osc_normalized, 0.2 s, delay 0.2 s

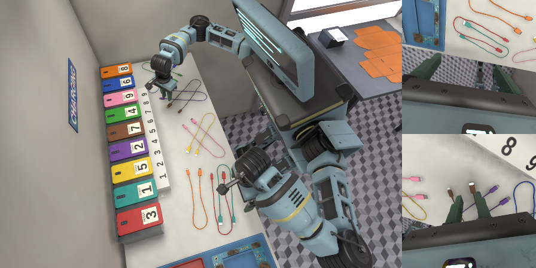R 506 -305 941, 0 1 -100, 63 -78 -1, 27. L 368 298 1092, 1 1 -100, -2 -100 -1, 110. Base. Camera 565 502 1857, -15 -51 -85, -96 28 0

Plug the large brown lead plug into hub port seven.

[0.000, -0.004, 0.000, 0.000, 0.000, 0.000, 0.51, 0.000, 0.000, 0.000, 0.000, 0.000, 0.000, -1.00, 0.000, 0.000, 0.000]
